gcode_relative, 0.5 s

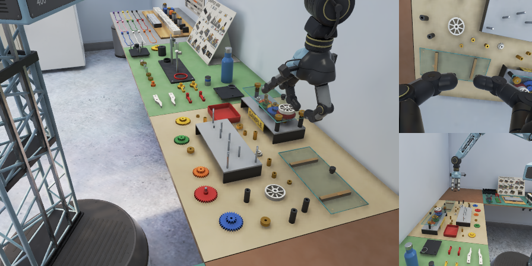R 806 -1 241, -3 4 -100, -57 82 5, 23, tips 0 -24 157, 30 125 157, 0 22 160, -30 125 157. Base. Camera 669 -787 666, -14 83 -54, 99 17 0

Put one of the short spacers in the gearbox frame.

G91 G1 X0.3 Y0.0 Z-44.1 A0.0 B0.0 C0.0 S23.0
